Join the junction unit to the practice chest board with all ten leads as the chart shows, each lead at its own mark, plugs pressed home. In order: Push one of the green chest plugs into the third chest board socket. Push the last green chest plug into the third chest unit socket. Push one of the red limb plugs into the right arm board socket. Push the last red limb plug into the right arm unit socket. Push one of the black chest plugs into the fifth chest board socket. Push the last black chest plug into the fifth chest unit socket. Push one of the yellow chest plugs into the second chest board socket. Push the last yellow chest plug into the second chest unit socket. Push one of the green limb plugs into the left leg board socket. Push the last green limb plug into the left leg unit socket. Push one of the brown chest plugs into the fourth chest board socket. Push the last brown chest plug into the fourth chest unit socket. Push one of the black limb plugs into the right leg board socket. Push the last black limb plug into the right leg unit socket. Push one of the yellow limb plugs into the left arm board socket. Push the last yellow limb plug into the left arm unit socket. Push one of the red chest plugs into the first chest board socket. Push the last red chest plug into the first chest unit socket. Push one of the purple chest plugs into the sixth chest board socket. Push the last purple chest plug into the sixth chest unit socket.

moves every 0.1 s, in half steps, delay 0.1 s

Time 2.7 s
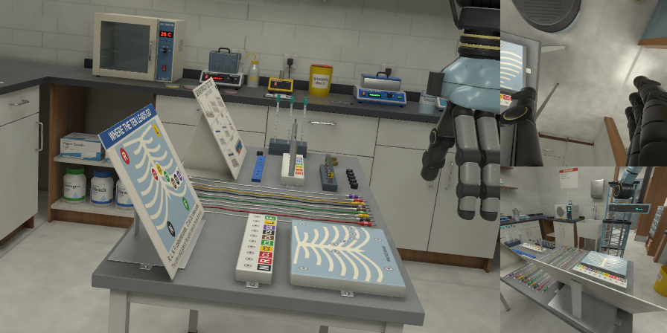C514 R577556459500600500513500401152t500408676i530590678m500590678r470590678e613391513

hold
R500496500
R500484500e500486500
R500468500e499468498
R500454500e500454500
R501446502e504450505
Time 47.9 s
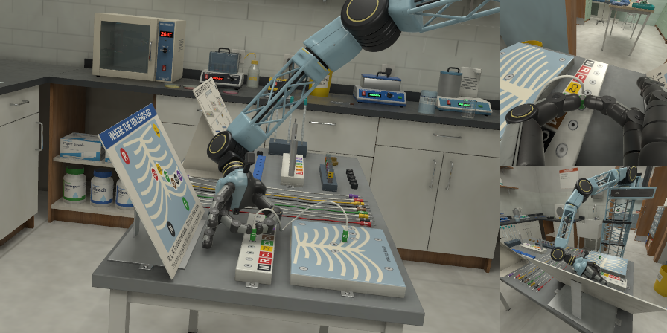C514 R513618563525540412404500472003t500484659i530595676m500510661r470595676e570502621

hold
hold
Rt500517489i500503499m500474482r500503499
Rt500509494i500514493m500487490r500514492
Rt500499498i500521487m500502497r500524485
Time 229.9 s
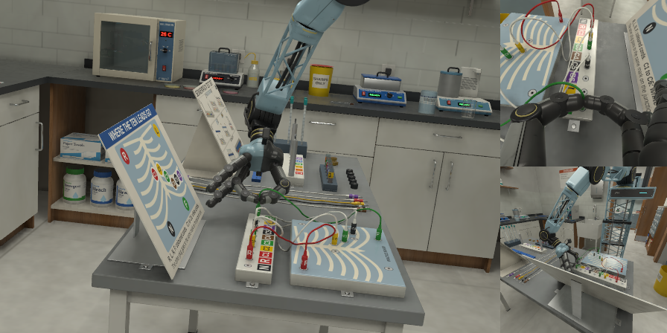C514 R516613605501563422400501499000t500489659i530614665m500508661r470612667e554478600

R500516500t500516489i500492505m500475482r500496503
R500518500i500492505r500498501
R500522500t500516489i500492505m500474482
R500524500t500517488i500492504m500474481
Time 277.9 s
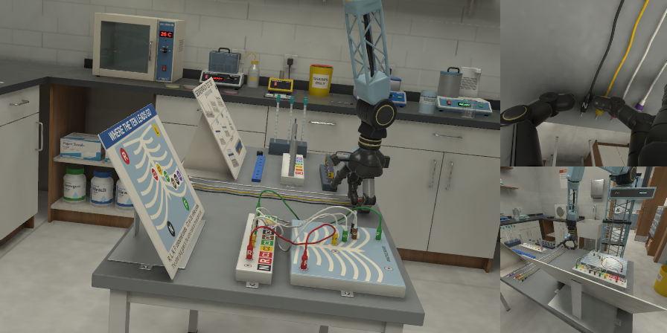C514 R586627661498599512482488598025t500475658i530625657m500523660r470624657e562451619

R499502488e489506481
R498502484e490504483
R499502486t500499502e492502486
R500502493e496504491
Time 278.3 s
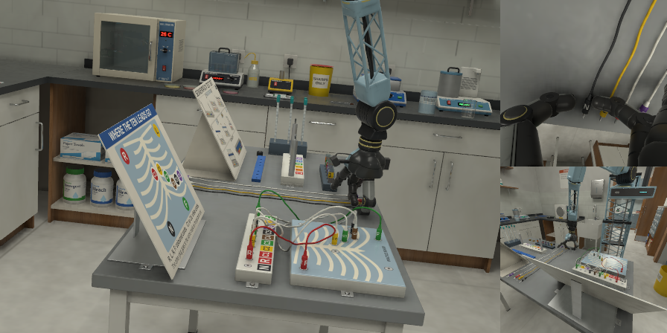C514 R586628659498599512482488598023t500476657i530625657m500523660r470624657e560452616

R500502500e499502498
R501502509e501506502
R502504513t500497502e504502509
Re503502508
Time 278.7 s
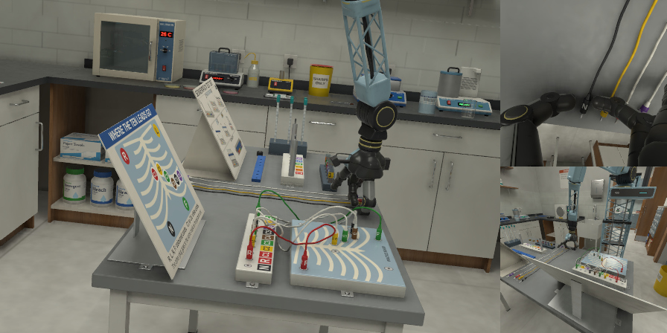C514 R586628660498599512482488598023t500477657i530625657m500523660r470624657e560452616

hold
Rt500498502
hold
R500504503t500499502m500499500
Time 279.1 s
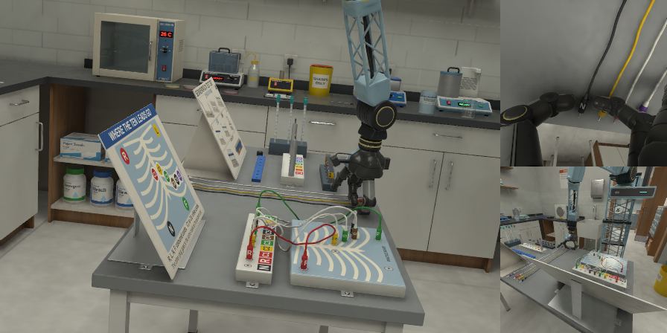C514 R586628660498599512482488598023t500476657i530625657m500523660r470624657e561452618

R501504504t500503501m500495500
R500504507t500504501
R500504510m500495500
R500504510t500503501m500495500
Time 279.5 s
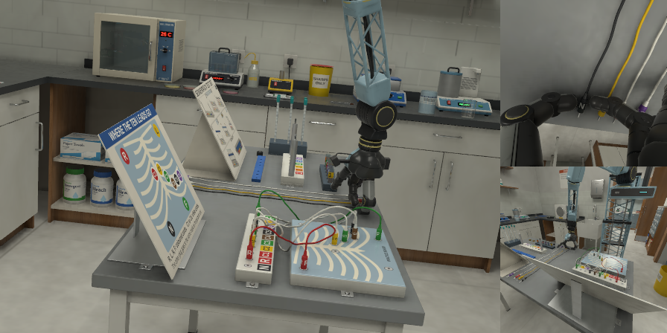C514 R587628661498599512482488598017t500479657i530625657m500519660r470624657e562452618

R500504510t500502501m500495500
R499504508t500502501m500495500
R500502507t500503501m500495500
Rt500503501m500495500
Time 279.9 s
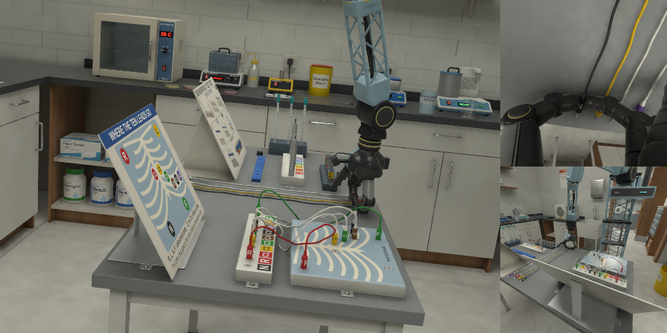C514 R586628662498599512482488598008t500482657i530625657m500513660r470624657e562452620

Rt500501499i500498502m500496497r500499501
Ri500496504m500496497r500496503
Rt500502499i500495505m500494497r500495504
Ri500496503m500495498r500495504
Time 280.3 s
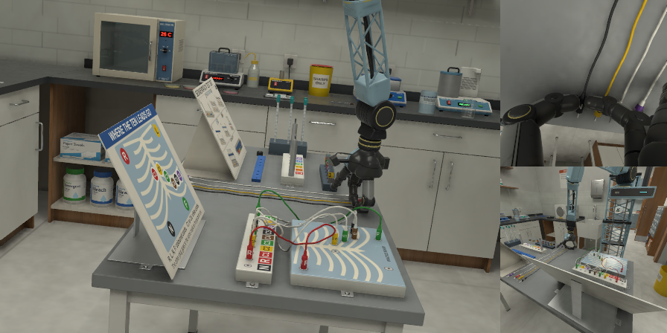C514 R587628662498599512482488598006t500482656i530623659m500511659r470622659e562452620

R500498500t500503500i500499501r500497503
R500494500i500499500
R500484500i500498502r500498502
R500474500
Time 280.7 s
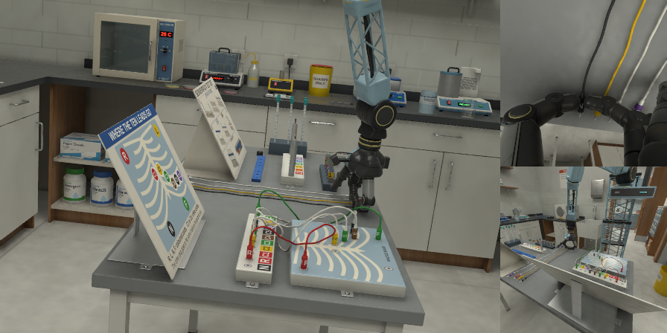C514 R587627662498599512482488598004t500483657i530619662m500510659r470618662e562451620

R500460500t500504498i500497502m500495498e502460493
R500448500i500500499m500494497e505450494
R500448500t500505498i500501499m500493497r500499501e508446497
R500456500i500498502m500492496e511452505
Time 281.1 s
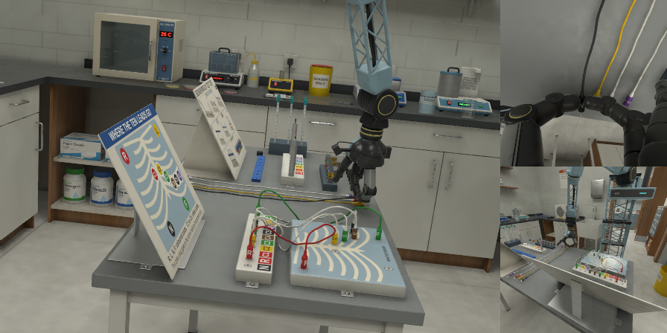C514 R586619662498599512482487598004t500483657i530617663m500510660r470617663e563445618

R502478499t500506497i500496503m500491496
R500490500m500490495r500501499
Rt500507496i500499501r500501499
Rt500508496i500497502m500489494
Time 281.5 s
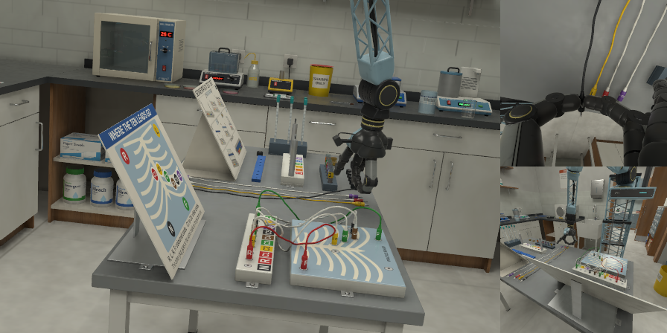C514 R587614662498599512482487598003t500483658i530614666m500510660r470617664e564438619

Ri500497502m500488493r500498502
R500498497t500509495i500499500m500487493r500496503
R500490493500502503500i500498501m500486492
R500480483499504506500
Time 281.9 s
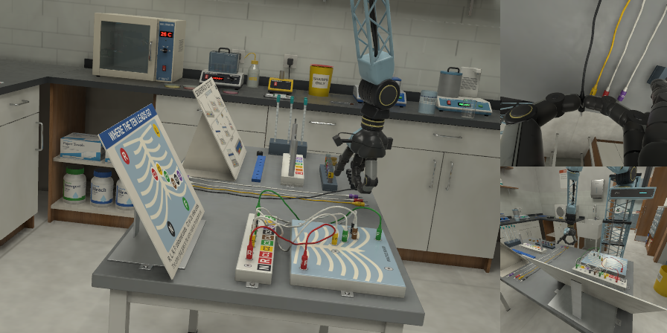C514 R587614662498599512482488598003t500483658i530612667m500510661r470615665e564438619

R499466468498506511500t500510494i500496502m500485491r500498501
R499452451496510518500
R499438434495514524500t500511493i500497502m500484490r500497502
R498438412494516529500m500483490r500495503e493456460
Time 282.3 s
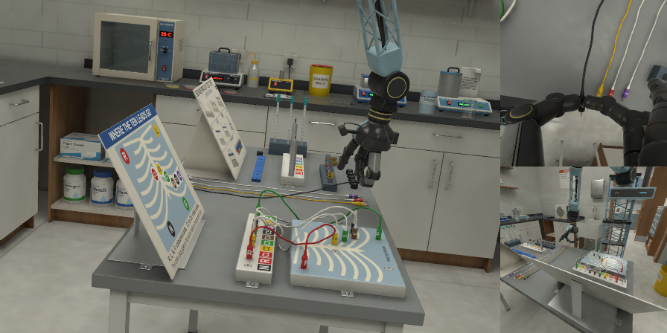C514 R586606655489599511489488599003t500484658i530608669m500510661r470612667e563433615

R496450389494520536500t500512493i500498502m500482489r500495503e484482455
R494468370493522542500e477514458
R496486362495524544500t500512492i500497502m500481488r500496502e471546464
R495500360497524544500e467578465
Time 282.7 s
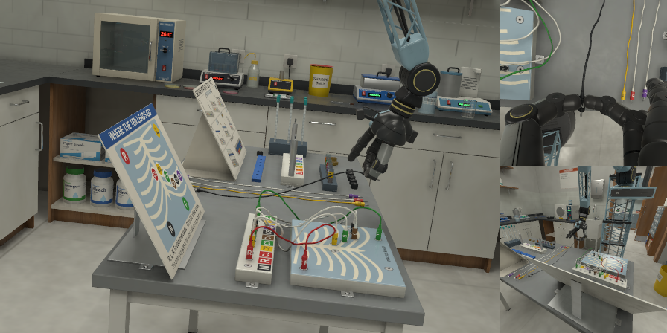C514 R584597632466594511505490599003t500484658i530606671m500510661r470607670e560428605

R493506359502526543500t500513492m500479487r500496502e466602463
R492506357505526544500i500498501m500479486r500497502e466620460
R494504356506524542500e471634457
R495506358506522542500t500514491i500497501m500478484r500497502
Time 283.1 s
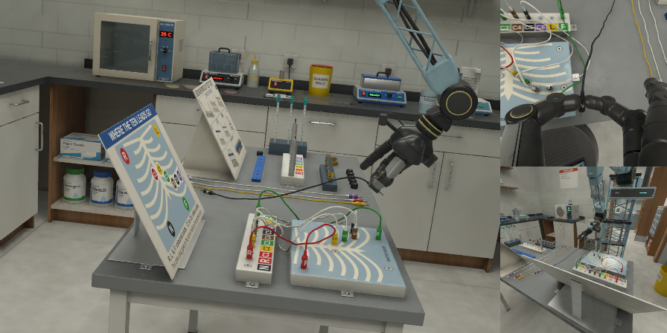C514 R582597605444580521525492596002t500484658i530604672m500510661r470603672e553444597

R494506356508522541500e481652437
R494506356509524540500t500515490i500497501m500476483r500497501e490654428
R493506354511524539500
R494508366510520535500i500497502m500475482r500498501e506634416
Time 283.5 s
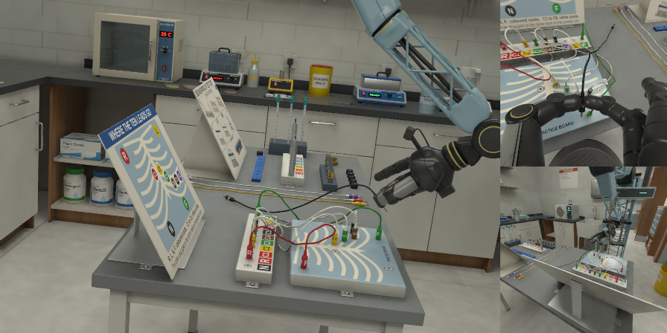C514 R580597577430562536541494591002t500484657i530600673m500510661r470600674e549471585

R495510395509514526500e503590396
R495512419506510518500t500516490i500497502m500474481r500497501e501546368
R495514432506508515500e502524360
R497520435505508514500e508522368
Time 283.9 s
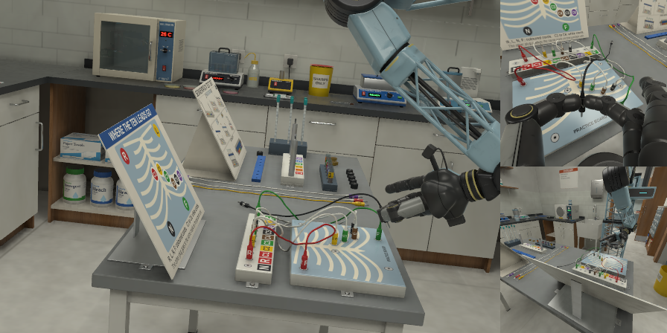C514 R579598558425548546551496586002t500485657i530597675m500510661r470597675e549489565

R497528438504508512500t500516489i500498501m500473480r500499501e513520379
R498526450503508508500e516514399
R498520464504506505500e513506426
R499510481e508500460
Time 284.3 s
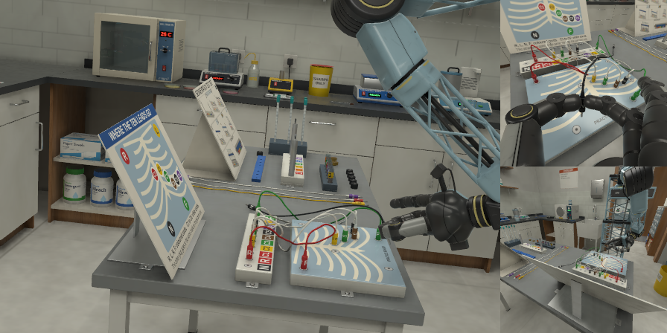C514 R578603547424541551555497583002t500485657i530596676m500510661r470596676e552493541

hold
R500500500
hold
hold
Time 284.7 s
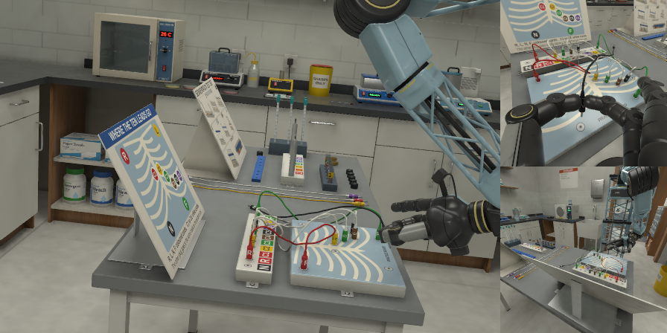C514 R578604545425540552556497583002t500485658i530595676m500510661r470595676e553493535

R500514500e507502475
R500530500e513506451
R505540496e523512429
R506540495500500500500e524514431
R505532496e522510442
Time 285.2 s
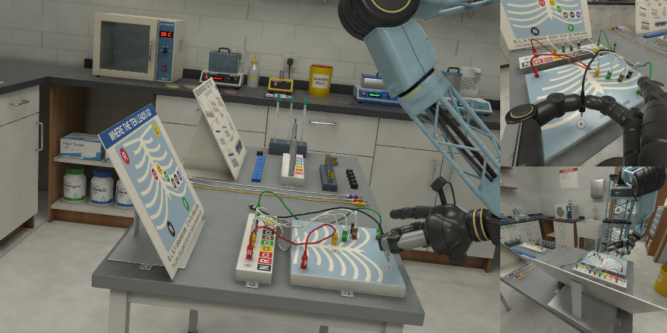C514 R578609545424540552556497583002t500484658i530595676m500510661r470595676e555495527

R502520499e515502459
R500512500e512498469
R500510500e510498473
R502510499e512498469
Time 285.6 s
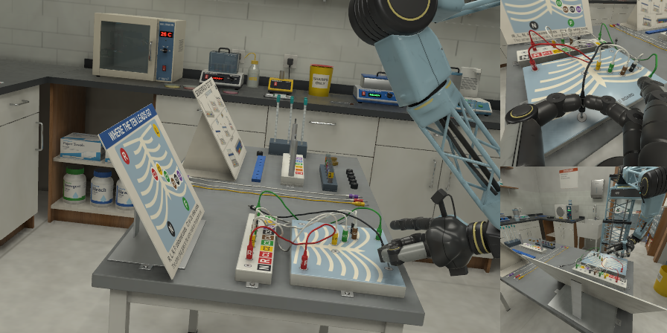C514 R579614545424540552555498583002t500484658i530595676m500510661r470595676e558496517

R503508498e511494467
R506506495e514496465
R511506492e515500467
R515506489e517502465
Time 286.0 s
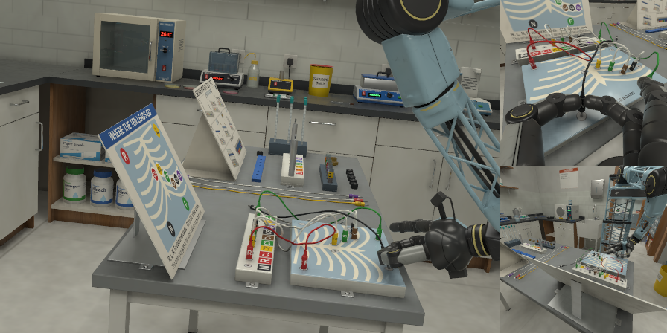C514 R579615545424540552555498583002t500484658i530595676m500510661r470595676e561495511

R516504491e517498463
R516504491e519498461
R516504491e517498465
R517504490e514502475
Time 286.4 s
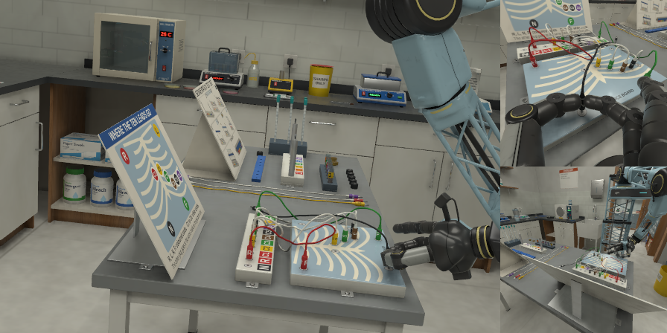C514 R580615544424539552555498583002t500484658i530595676m500510661r470595676e564494504

R517504490
hold
hold
hold
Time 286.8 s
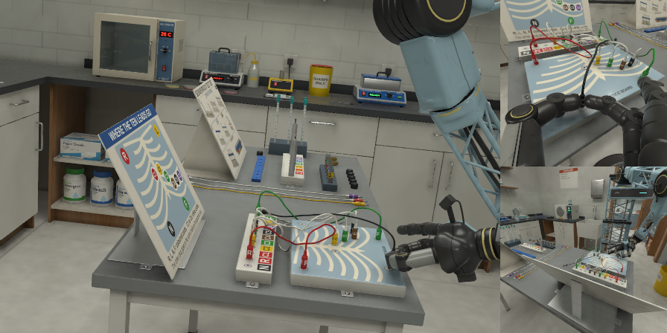C514 R582615543424539552556498583003t500484658i530595676m500511662r470595676e566495500

hold
R502504499
R497504500
R497506500
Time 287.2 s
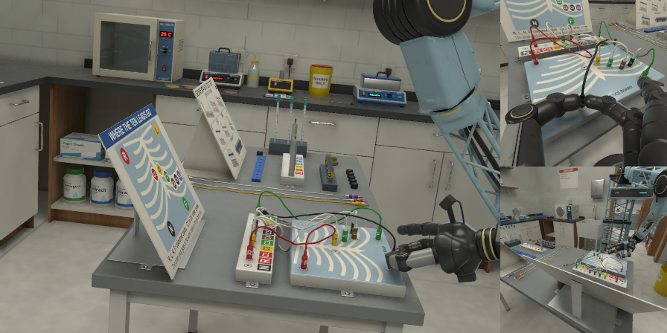C514 R582615543424539552556498583003t500484658i530595676m500511662r470595676e566495501

R500508500
R502508499
R503508500
R503510500
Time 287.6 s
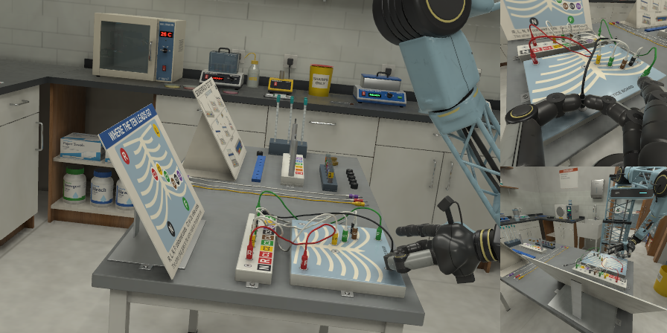C514 R582616543424539552556498583003t500484658i530595676m500511662r470595676e566495501

R503512500
hold
hold
hold
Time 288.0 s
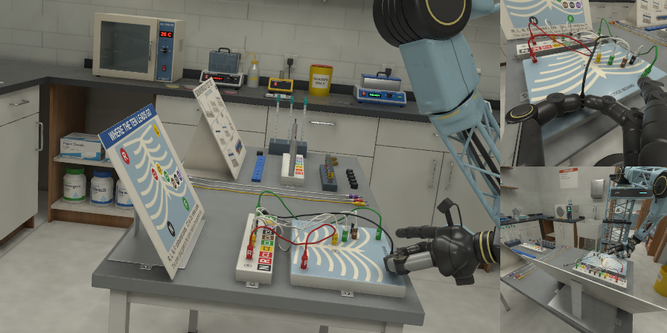C514 R582617543424539552556498583003t500484658i530595676m500510662r470595676e566496501

hold
hold
Rt500509494m500485490
Rt500501500m500499500
Rt500499500m500501500
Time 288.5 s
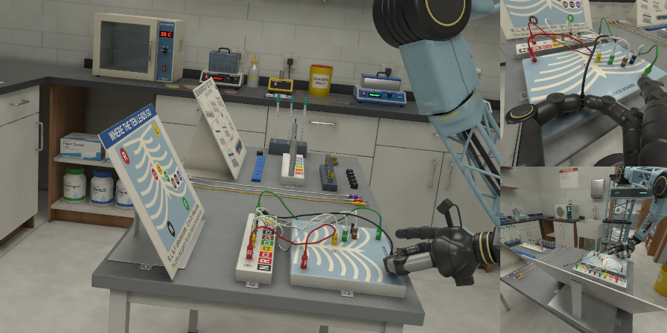C514 R582617543424539552556498583003t500484658i530595676m500510662r470595676e566496501

hold
Rt500499500m500501500
Rt500498500
Rt500494499i500502499m500505499r500502499
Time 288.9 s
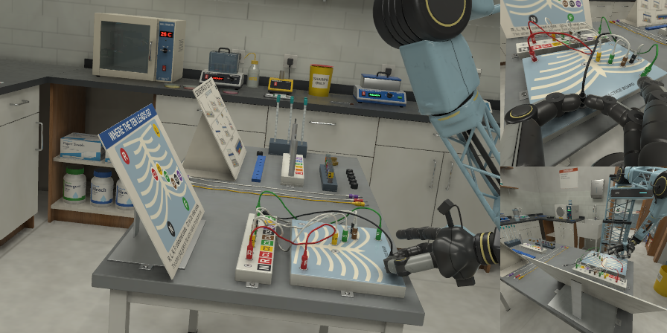C514 R582618543424540552556498583006t500483658i530595676m500512662r470595676e566496501

Rt500493499i500515492m500509498r500515492
Rt500496500i500518489m500507499r500519489
Rt500499500i500516490m500503499r500519488
Rt500502500i500515489r500515489
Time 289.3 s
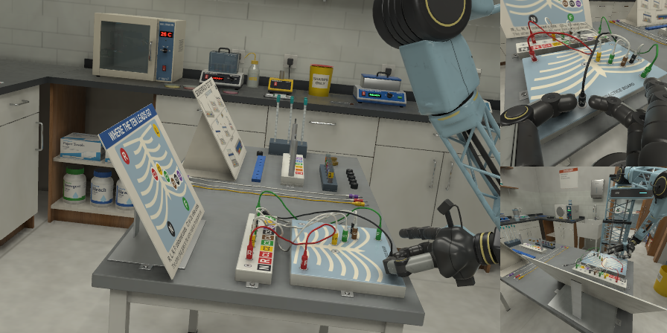C514 R582618543424540552556498583018t500477658i530607670m500519661r470607670e566496501

Ri500512491r500511492
Ri500509493r500507494
hold
Rr500502498
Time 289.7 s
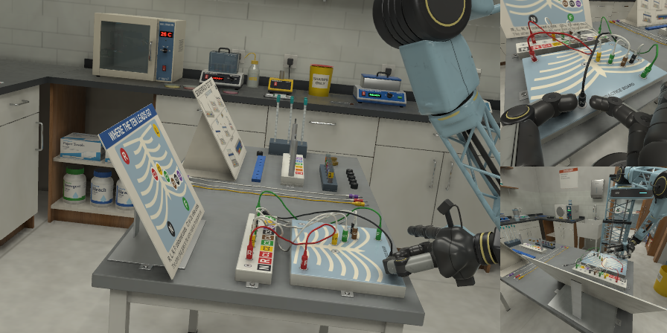C514 R582618543424540552556498583017t500479658i530623659m500519660r470623659e566496501

hold
R498494501495500494500
R497484502487500482500
R494474502480500475500
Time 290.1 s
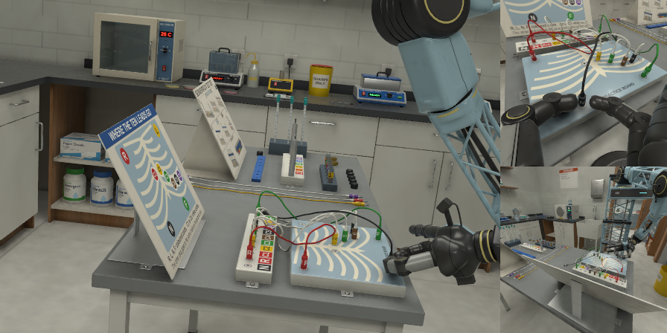C514 R582617543425543551556498583016t500479658i530625657m500519660r470624657e565495502

R494470505476500470500
R495474504482500476500
R498486504491500487500
hold
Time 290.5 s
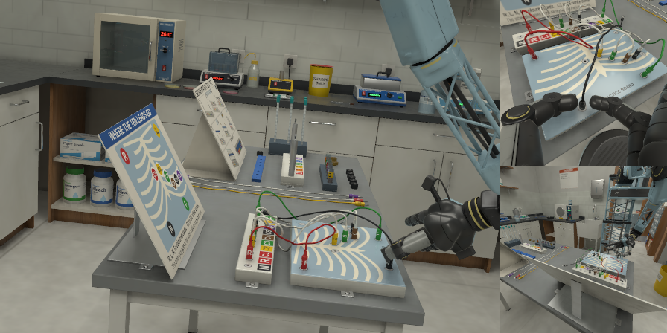C514 R581612544435561544556499583016t500479658i530625657m500519660r470624657e557478511

R500500500
hold
hold
R500500500
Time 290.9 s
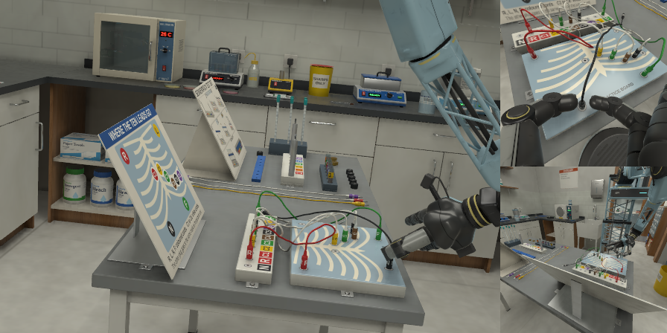C514 R581612544435562544556500583016t500479658i530625657m500519660r470624657e556477512

Rt500503500m500496500
Rt500505500m500495500
Rm500495500
Rt500504500m500495500
Rt500503500m500495500
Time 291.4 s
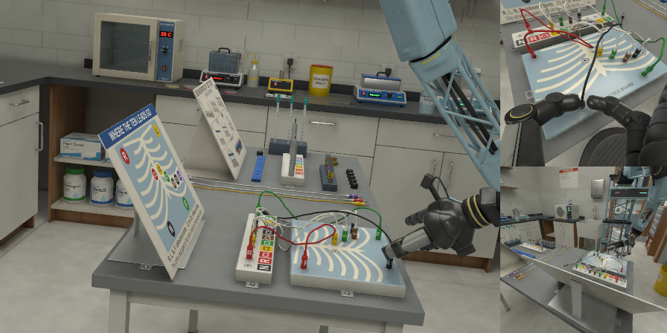C514 R581612543435562544556500583008t500483658i530625657m500514660r470624657e556477512

Rt500503500m500495500
Rt500504500m500495500
Rt500504500m500495500
R500502500t500505500m500494500
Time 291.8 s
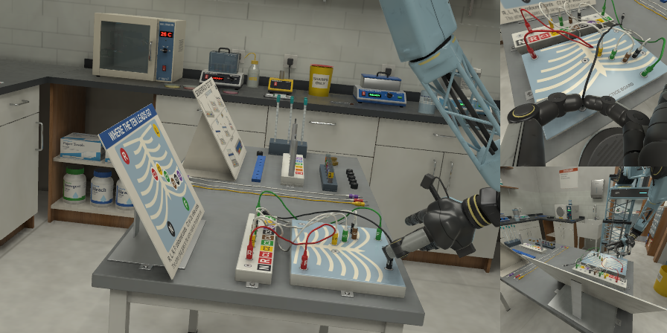C514 R581612543435562544556500583000t500486658i530625657m500509661r470624657e556477512

R500506500t500500499m500498499
R498512501t500507495i500498501m500488492r500497503
R498516501t500514491i500495504m500478485r500493506
R500516503t500519488i500493506m500471479
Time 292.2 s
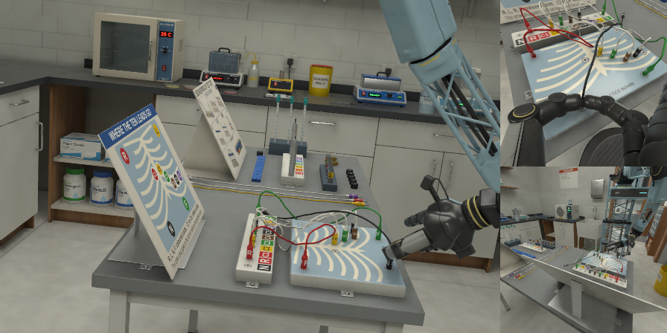C514 R581613544435562544556500583000t500486658i530623659m500509661r470623658e556477512

R500518503i500492506r500492506
R500520503i500492506r500492506
R501520502i500492506m500471479r500492506
R502520499500500497500i500492505r500492505
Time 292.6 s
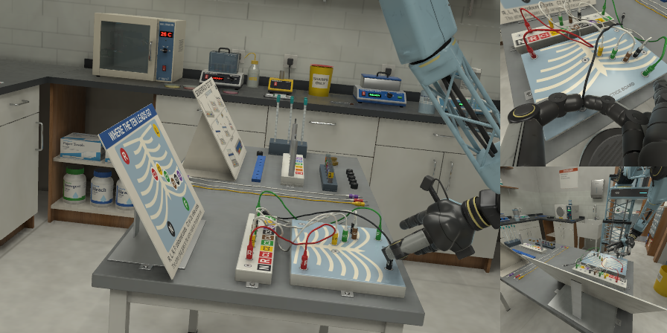C514 R581613544434562544556500583000t500487658i530614666m500509661r470613666e556478512

R504520499i500492505r500492505
R506518498i500492505r500492505
Ri500492505r500492505
hold
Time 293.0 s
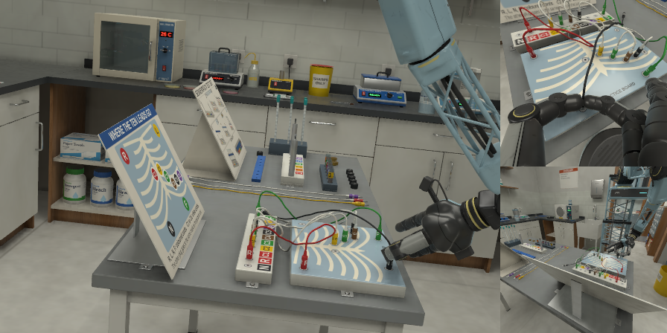C514 R581614544435562544556500583000t500487658i530604672m500509661r470604672e556478512

hold
R506512498t500515490i500501499m500475482r500501499
R506508498t500505496i500511493m500489491r500511493
R506502498t500493499i500516490m500507497r500520487
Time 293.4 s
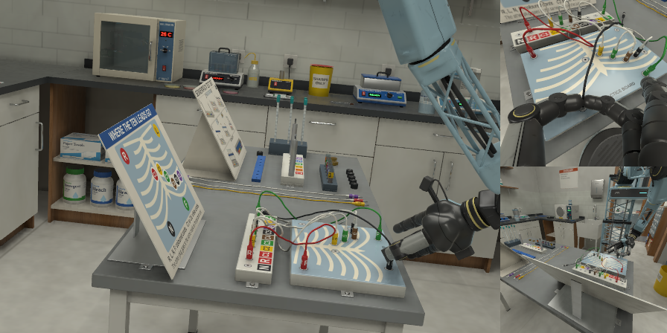C514 R581613544435562544556500583000t500487658i530600674m500509661r470600674e556478512

R506492498t500488501i500516489m500514499r500521485
R506476498t500487502i500515489m500516501
R505458496t500492501i500511491m500510502r500506495
R517442490t500497500m500503501r500505496
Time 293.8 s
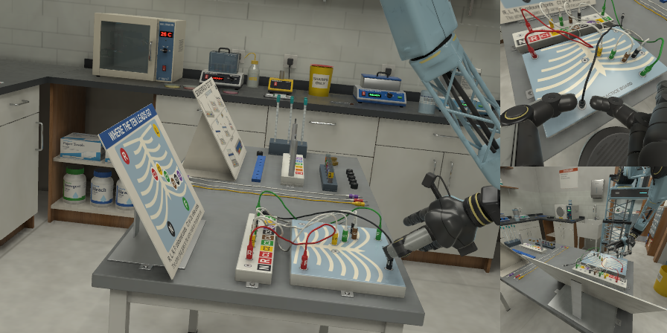C514 R582610543435562544555499583022t500476658i530621660m500522660r470620661e556476512

R525432484499498498500
R506434498495482489500i500502498
R480444520490466475500
R461452538486454468500
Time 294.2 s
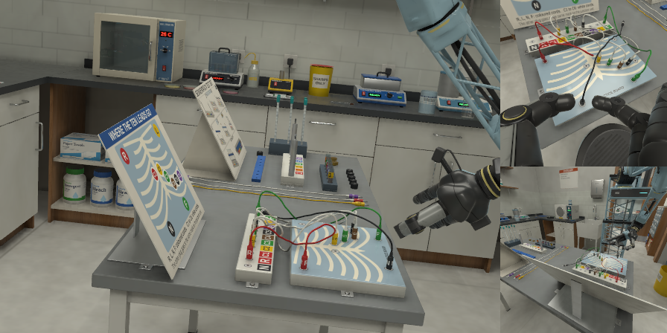C514 R584598541435567537549499587025t500475658i530623659m500523660r470624657e556465511

R459464542490452465500
R456476542492450466500e493378585
R453484541495448466500
R447486549500444466500
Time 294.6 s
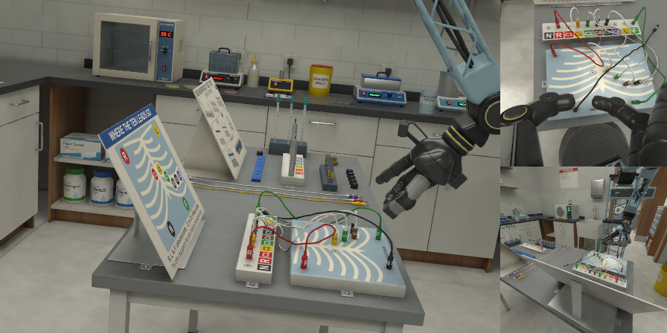C514 R576592549445582513518497598024t500475658i530623659m500523660r470624657e552440526

R441490555504438468500
R435494557505436469500
R432498562508434474500e516428583
R425502567510432480500e514448577
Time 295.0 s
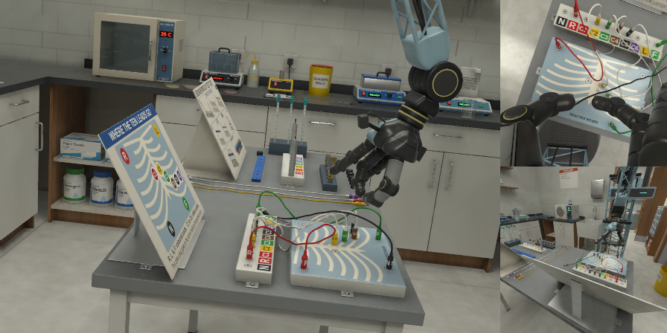C514 R565591558462592495475495597024t500475658i530623659m500523660r470624657e554420544

R425504570511432485500e510464582
R426506569511434487500e507476581
R434506568510438490500
R438508565510440493500
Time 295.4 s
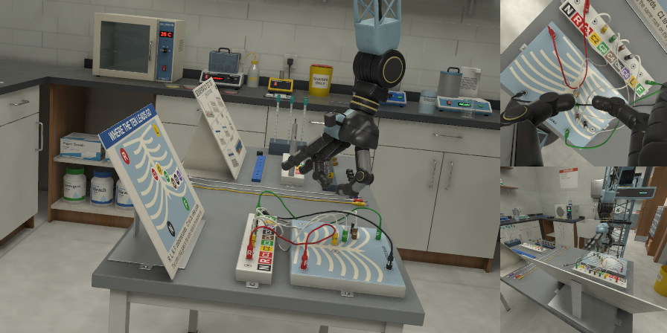C514 R551592572477596487434494574024t500475658i530623659m500523660r470625657e557412559

R447506563511446495500
R458504561512450496500
R466502555512454496500e508500551
R468502551512454499500e505504541
